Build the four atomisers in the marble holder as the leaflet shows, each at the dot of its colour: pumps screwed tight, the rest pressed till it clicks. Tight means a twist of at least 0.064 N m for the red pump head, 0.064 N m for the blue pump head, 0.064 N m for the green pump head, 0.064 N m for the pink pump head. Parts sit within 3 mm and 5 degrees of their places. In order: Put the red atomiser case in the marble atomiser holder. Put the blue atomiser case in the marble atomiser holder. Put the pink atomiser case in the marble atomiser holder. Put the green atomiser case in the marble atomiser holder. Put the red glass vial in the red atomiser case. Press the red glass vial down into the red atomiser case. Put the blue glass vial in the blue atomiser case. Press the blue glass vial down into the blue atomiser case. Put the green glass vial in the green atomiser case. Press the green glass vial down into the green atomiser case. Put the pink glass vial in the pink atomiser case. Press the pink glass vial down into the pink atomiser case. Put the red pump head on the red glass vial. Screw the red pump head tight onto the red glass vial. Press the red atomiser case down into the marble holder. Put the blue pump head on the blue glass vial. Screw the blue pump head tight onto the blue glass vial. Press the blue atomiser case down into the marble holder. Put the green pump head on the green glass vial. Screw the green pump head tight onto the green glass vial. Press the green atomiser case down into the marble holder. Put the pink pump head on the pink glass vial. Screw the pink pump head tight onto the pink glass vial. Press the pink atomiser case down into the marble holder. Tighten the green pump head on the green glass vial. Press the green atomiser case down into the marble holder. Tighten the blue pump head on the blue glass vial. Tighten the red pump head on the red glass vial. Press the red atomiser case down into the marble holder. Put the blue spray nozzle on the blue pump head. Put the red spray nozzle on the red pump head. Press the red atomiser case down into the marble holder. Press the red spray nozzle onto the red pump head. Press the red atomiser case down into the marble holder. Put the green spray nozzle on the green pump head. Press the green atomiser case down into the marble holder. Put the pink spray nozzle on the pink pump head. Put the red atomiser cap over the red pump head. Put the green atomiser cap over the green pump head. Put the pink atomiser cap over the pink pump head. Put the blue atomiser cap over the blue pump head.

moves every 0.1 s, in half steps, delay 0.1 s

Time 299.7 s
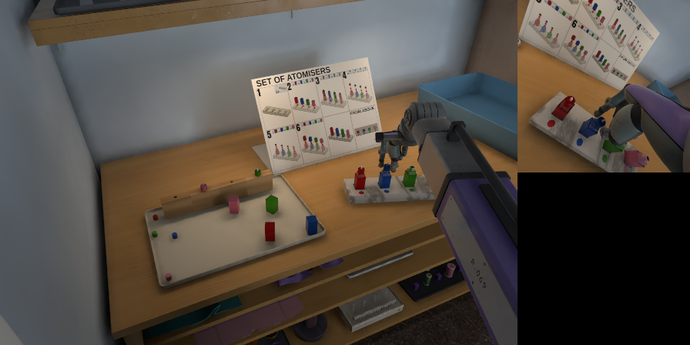C534 R580641458500600500498500600000t503538622i527558622m506539589r491533581l482534571e584594405

Rt506504499i497498500
Rt506503498i496499500
Rt508503498i496499499
Rt509503498i495498499
Rt509503498i495498499
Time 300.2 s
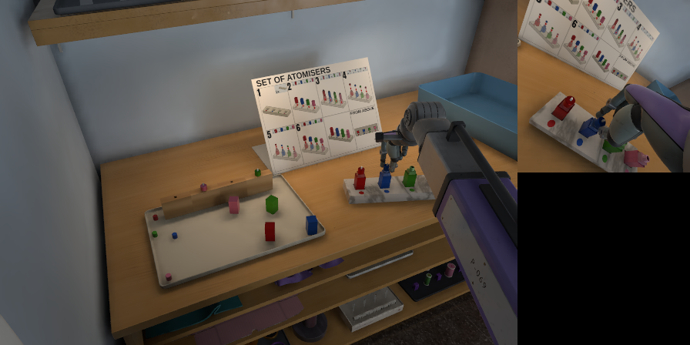C534 R580641458500600500498500600000t506537622i523560622m506539589r491533581l482534571e584594405

Rt508504498i494497499
Rt507505498
Rt504500500i498501500
Rt503498500i499503500
Rt502496500i499506500
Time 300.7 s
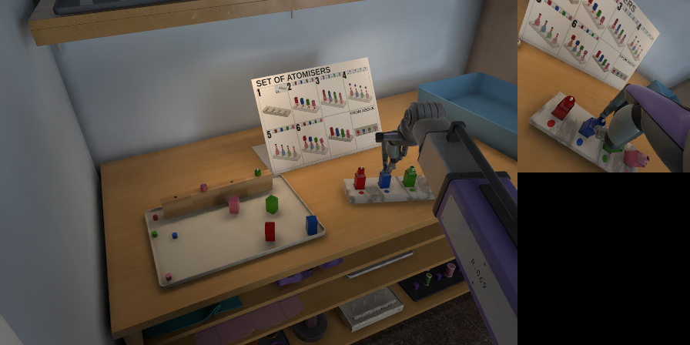C534 R580641458500600500498500600002t514534622i516563622m506539589r491533581l482534571e584594405

Rt499496500i500505500
Rt493498500i506502500
Rt487503500i511498500
R501500498t486507500i513494500
Rt491508500i508493500
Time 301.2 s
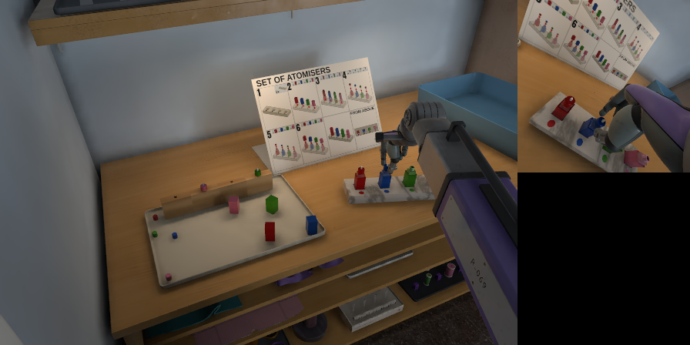C534 R580641458500600500498500600008t509530622i521567623m506539589r491533581l482534571e584594405

Rt498507499i502493499
Rt504507499i497493499
Rt506507499i496493499
Rt506505499i497496499
Rt505504499i497498499
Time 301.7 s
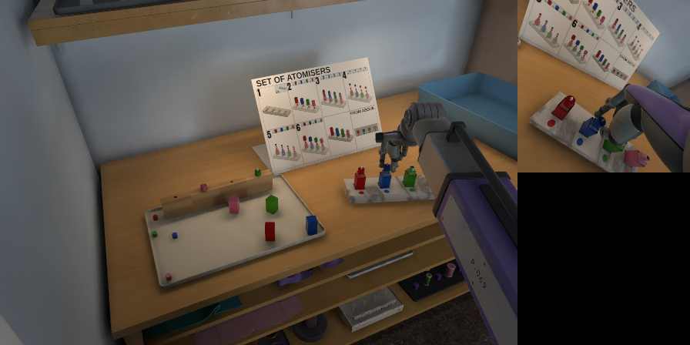C534 R580641457500600500498500600000t503538622i526558622m506539589r491533581l482534571e584594405

Rt506503499i497499500
Rt507503499i496499500
Rt508503499i495499499m500499500
Rt509503498i495498499
Rt509504498i495497499
